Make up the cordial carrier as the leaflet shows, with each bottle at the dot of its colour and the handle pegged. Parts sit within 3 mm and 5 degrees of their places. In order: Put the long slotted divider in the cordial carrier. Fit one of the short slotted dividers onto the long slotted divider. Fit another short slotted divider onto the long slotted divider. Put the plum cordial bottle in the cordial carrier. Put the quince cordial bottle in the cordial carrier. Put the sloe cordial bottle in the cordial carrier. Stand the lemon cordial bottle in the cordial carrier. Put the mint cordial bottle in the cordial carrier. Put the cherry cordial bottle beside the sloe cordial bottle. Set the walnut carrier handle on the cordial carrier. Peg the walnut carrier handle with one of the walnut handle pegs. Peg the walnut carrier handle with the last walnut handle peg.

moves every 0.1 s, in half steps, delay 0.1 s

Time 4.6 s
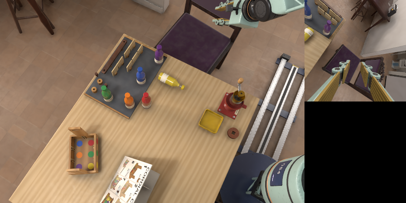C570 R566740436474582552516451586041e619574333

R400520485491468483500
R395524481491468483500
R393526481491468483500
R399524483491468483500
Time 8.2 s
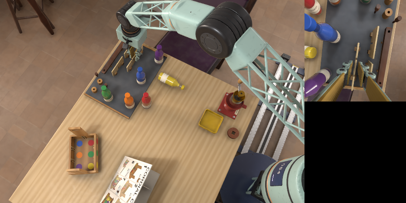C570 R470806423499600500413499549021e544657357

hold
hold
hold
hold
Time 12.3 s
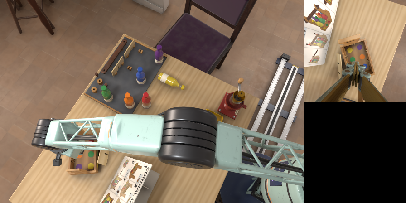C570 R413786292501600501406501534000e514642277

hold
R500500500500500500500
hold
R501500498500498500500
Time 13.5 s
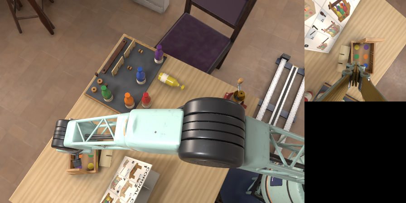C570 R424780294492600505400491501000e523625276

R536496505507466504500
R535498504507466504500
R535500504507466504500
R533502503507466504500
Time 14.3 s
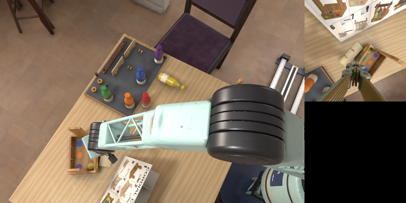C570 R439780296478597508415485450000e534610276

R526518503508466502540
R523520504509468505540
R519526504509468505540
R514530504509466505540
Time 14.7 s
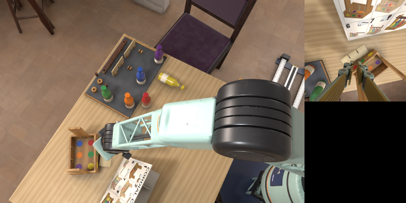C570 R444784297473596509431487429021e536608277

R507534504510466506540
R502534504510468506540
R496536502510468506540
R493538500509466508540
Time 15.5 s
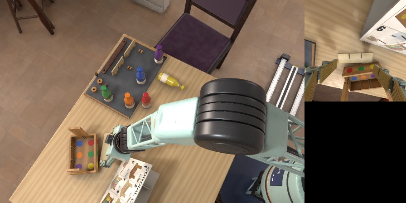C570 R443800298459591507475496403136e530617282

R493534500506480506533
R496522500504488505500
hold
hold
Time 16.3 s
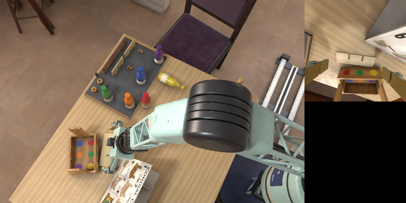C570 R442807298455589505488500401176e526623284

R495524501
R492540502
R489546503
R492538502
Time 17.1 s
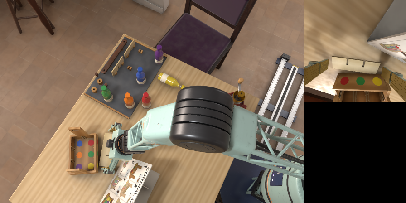C570 R439818299455589505488500401176e520633285

hold
hold
hold
R500502500
R500504500
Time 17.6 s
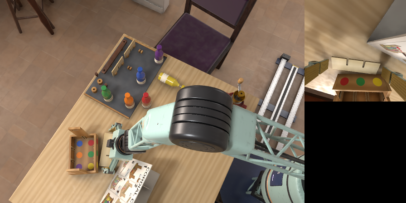C570 R439818299455589505488499401176e520633285

R500506500
R500506500
R500506500
R500504500
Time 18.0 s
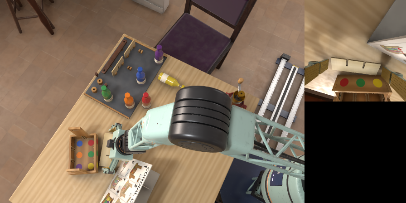C570 R439820299455589505488499401176e519634286

R500504500
R500506500
R500506500
R500504500
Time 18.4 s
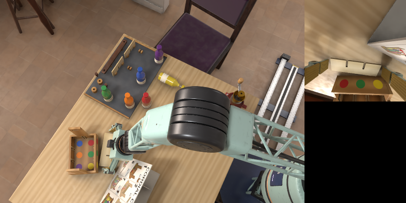C570 R439821299455589505488499401176e519635286

R500506500
R500508500
R500500500500500500500
hold
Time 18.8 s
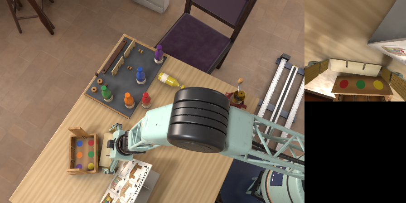C570 R439821299455589505488500401176e519635286

hold
hold
hold
hold
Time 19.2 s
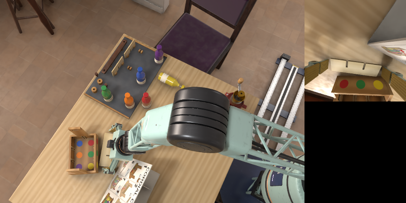C570 R439821299455589505488500401176e519635285

R503496499
R503494499500500500490
R503494499500500500482
R500498500
hold
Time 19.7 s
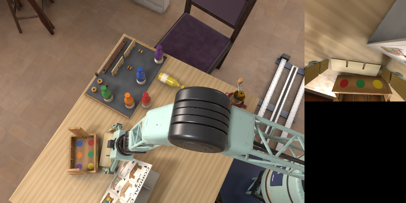C570 R440820299455589505488500401175e519634285

hold
hold
hold
R500502500500500500493
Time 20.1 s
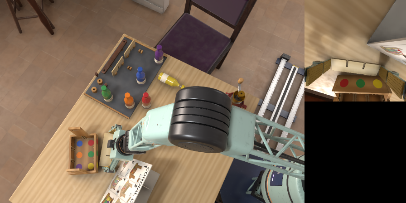C570 R440820299455589505488500401164e519634285

R500502500500500500504
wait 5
R500486500
R500468500
R500456500
R500456500
R500456500
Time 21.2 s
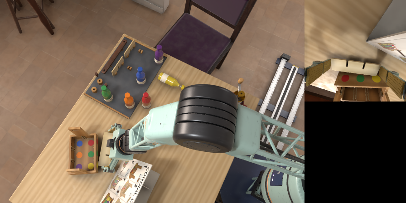C570 R440814299454589505488500401164e522629285

R500454500
R500456500498504499500
R500454500497508498500
R500448500495516497500
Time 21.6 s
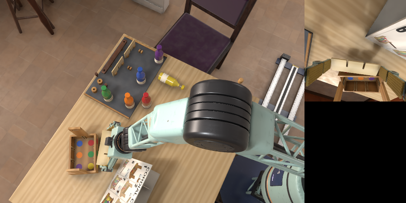C570 R440804299455589506487500401164e526622284

R499444502492526493500
R501456503494524494500
R499472502496516495500
R498482499495510497500
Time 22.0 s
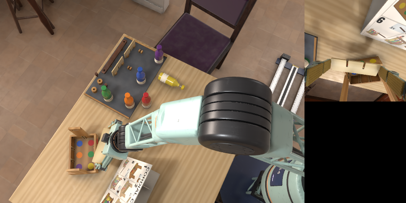C570 R440793299459591508472495404164e532614281

R500482496494510499500
R498478499494510499500
R500476500492512498500
R503468499486520496500
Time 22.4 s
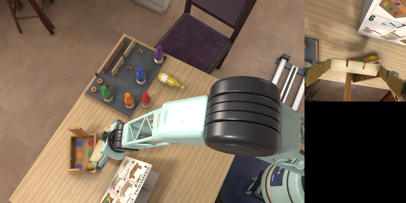C570 R440789299460591508464492407164e534611280

R504458500481526496500
R504458500478528494500
R508460502476528493500
R513466505475526495500
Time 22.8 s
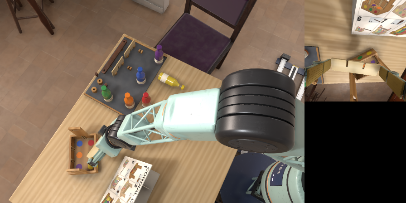C570 R441781299464593504447483417164e538606282

R517470507474526497500
R520474509474526497500
R523480509474524494500
R524486510473522496500
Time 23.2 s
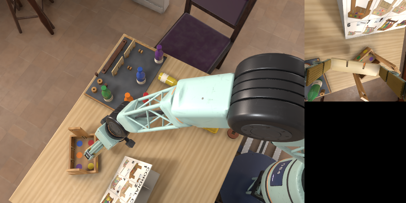C570 R444775300467594494431471434164e543602287

R526492511471524495500
R528496512471524495500
R528498512471522495500
R526502511473522496500
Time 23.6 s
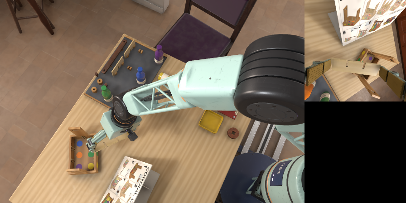C570 R450772302468593482419463455164e546601294

R526506511471522497500
R524508510470522496500
R524508510470522496500
R524510510471522497500
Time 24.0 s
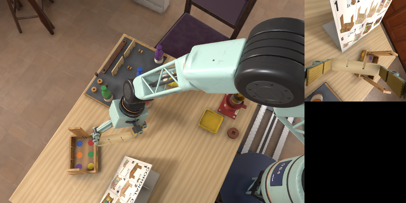C570 R455773304466589469412458478164e548602303

R524510510471524497500
R522510510470524499500
R521512508470522499500
R521512508472522500500
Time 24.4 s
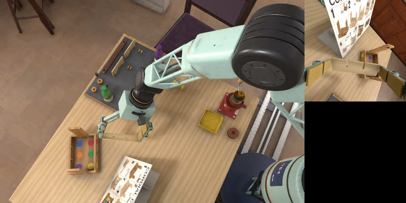C570 R460775306461582458409458503164e549606312

R523514509472524500500
R520512509472524500500
R520514509472524500500
R521516508472524500500
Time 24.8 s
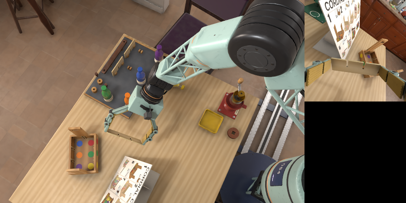C570 R465777308453573450412462528164e550610322

R521516508474526501500
R520516509475526499500
R520518509475526499500
R518518508476526502500
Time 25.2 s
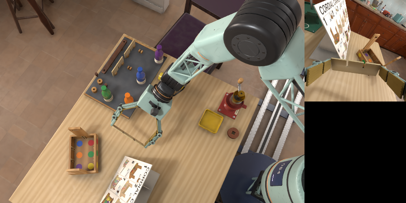C570 R469781309443563448420470551164e551616331

R519518507476526502500
R520520509477528500500
R520522509478528501500
R520524509481528501500
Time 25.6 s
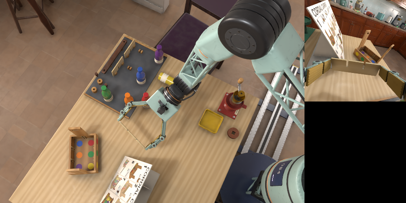C570 R473785312432554450432481571164e550623338

R519526511481530501500
R520530509482532499500
R520534509484532500500
R521538512487534499500
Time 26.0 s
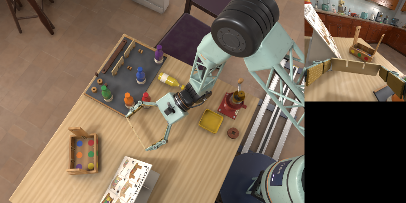C570 R477790314422548460451492587164e548632344

R518542513489534498500
R510550511494532499500
R502550508496528500500
R493542505499520502500
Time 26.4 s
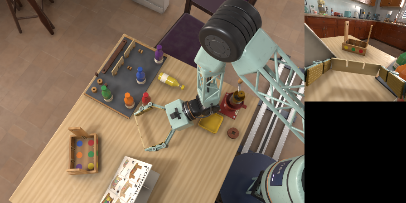C570 R481799316415546475473501596164e542643346

R490528501502514501500
hold
R498502499
hold
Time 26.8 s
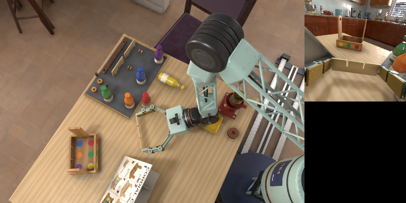C570 R480806317412545485483501599164e535652343

hold
hold
hold
R500504500
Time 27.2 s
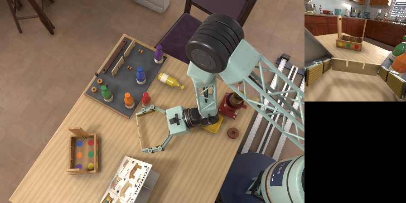C570 R480806317412546485483501599164e535651343

R500508500
R500510500502500501500
R500510500
R500510500
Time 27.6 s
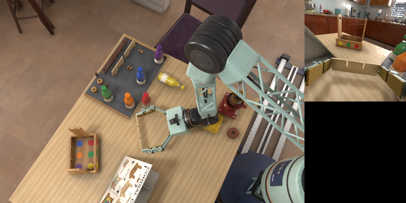C570 R480807317412545485483500599164e535653343

R500510500
R502510501
R502510501
R500510500
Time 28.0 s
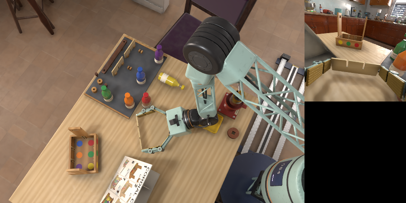C570 R480810317412545485483500599164e534655344

R500510500
R500510500
R500510500
R500510500
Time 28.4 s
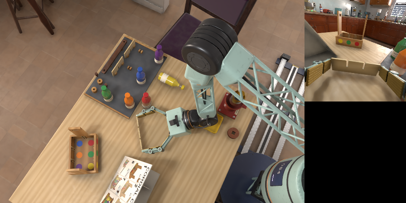C570 R480812317412545485483500599164e534658344

R500510500
hold
hold
hold
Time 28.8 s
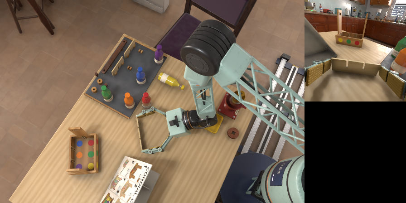C570 R480813317412545485483500599164e533660345

R500502500500500500512
hold
hold
hold
hold
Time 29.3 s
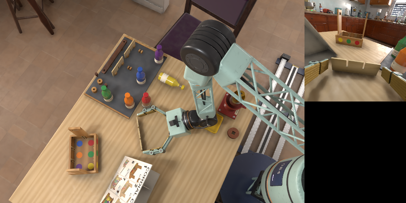C570 R480814317412545485483500599176e533660345

hold
R500482500
R500466500
R500456500
R500458500501500498460
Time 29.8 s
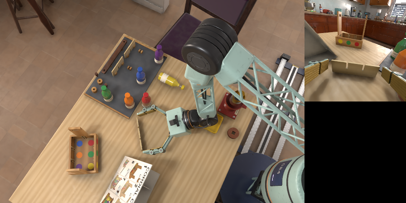C570 R480810317412545485483500599176e534656344

R501462498503498499460
R500464500505492503460
R497466501510484506460
R498464499515478506460
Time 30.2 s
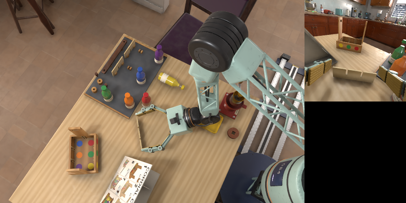C570 R480802317412545485481498598153e537647342

R498464499518474508460
R500464500520472509460
R500466500520470509460
R500468500520470509460
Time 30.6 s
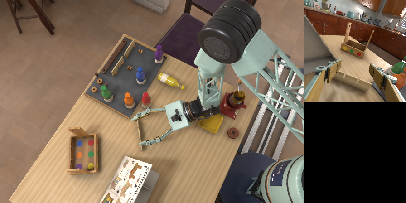C570 R479794317413543475465483592096e543640345

R497472501522472510460
R498472499523472509500
R498474499523472509500
R500474500522472510500
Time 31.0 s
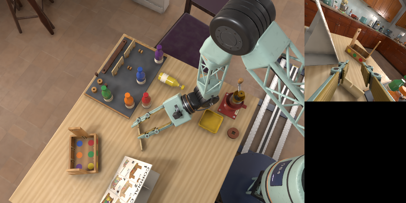C570 R479787317417543465449465579041e549633347

R500478500522472510500
R497478501523474509500
R498476499523474509500
R498478499524474510500
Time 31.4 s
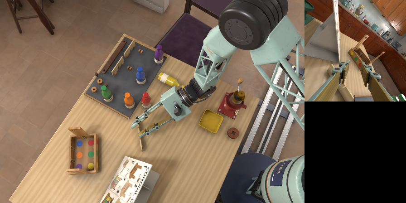C570 R479782317422544456438449560041e553628347

R500480500524474510500
R498478499522474510500
R500480500522474510500
R500482500524474510500
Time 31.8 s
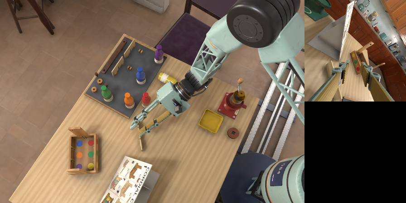C570 R479777316427546449433435536041e556622345

R498480499524474510500
R498482499524474510500
R497484501523476509500
R498482499523476509500
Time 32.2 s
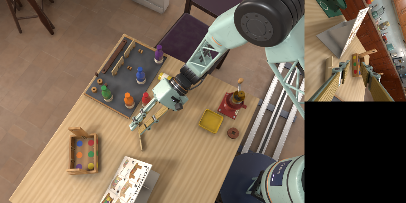C570 R479774316434551444434425510041e559617342

R498482499524474510500
R498484499524474510500
R500484500524474510500
R498482499524474510500
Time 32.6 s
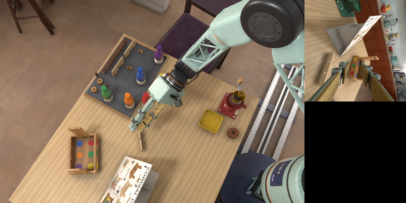C570 R478770316441556442440421485041e560612339

R498482499523474509500
R498484499523474509500
R499484502523474509500
R500484500524474510500
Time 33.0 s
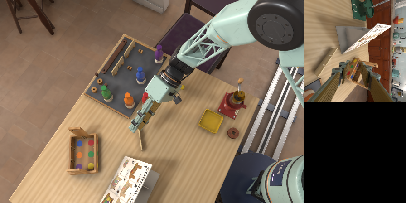C570 R478766316448562441452422460041e562607334

R498484499524474510500
R497482498523474509500
R498484499524474507500
R500486500524474507500
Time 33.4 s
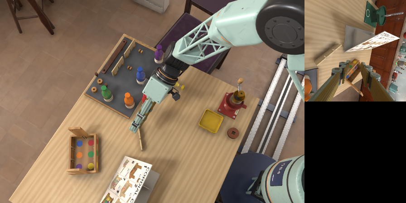C570 R478763316454569443468428439041e563602329

R498488499521474508500
R496494500521474508500
R496506500519474507500
R498514499520474505500
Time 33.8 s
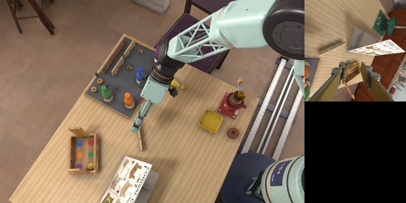C570 R477760316461575447486438423041e564598324

R497520501520472505500
R498518499520470505500
R502518501520470505500
R502518501522470506500
